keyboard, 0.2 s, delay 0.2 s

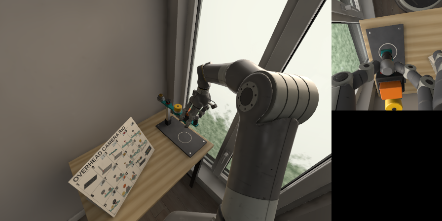R 189 554 594, -1 100 0, -86 -1 -50, 26, tips 0 -25 174, 30 100 174, 0 25 178, -30 95 177. Base. Camera 830, 0 65 76, 100 0 0

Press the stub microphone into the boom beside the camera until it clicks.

> r8 z24 thumb 0 -11 1 index 0 14 -9 middle 0 13 0 ring 0 17 -9
